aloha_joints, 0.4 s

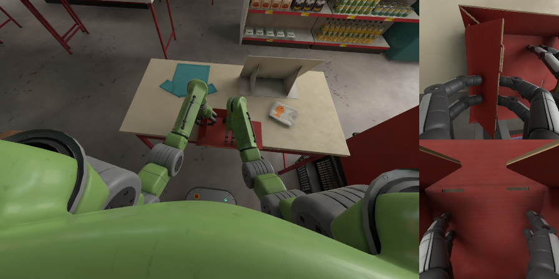R joints -17 5 29 65 137 124 -27, 509 -67 15, 0 0 -100, -100 -1 0, 126, tips 18 -74 147, 18 74 147, -18 74 147, -18 -74 147. L joints -12 -9 67 45 52 -125 148, 512 75 89, 0 -13 -99, 1 -99 13, 21, tips 18 18 130, 18 -19 131, -18 -19 131, -18 17 130. Torso joints 749. Base. Camera 91 8 773, 42 5 -91, 11 -99 0
[-0.204, -0.156, 1.162, 0.779, 0.901, -2.185, 2.576, 0.16, 0.018, 0.018, 0.130, 0.018, -0.019, 0.131, -0.018, -0.019, 0.131, -0.018, 0.017, 0.130, -0.294, 0.092, 0.511, 1.138, 2.388, 2.163, -0.467, 1.00, 0.018, -0.074, 0.147, 0.018, 0.074, 0.147, -0.018, 0.074, 0.147, -0.018, -0.074, 0.147, 0.749, 0.000, 0.000, 0.000]

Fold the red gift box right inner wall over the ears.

[-0.179, -0.171, 1.168, 0.784, 0.950, -2.170, 2.552, 0.30, 0.018, 0.026, 0.130, 0.018, -0.029, 0.131, -0.018, -0.028, 0.131, -0.018, 0.025, 0.130, -0.296, 0.084, 0.493, 1.142, 2.406, 2.131, -0.447, 1.00, 0.018, -0.072, 0.147, 0.018, 0.073, 0.147, -0.018, 0.069, 0.149, -0.018, -0.069, 0.148, 0.748, 0.000, 0.000, 0.000]
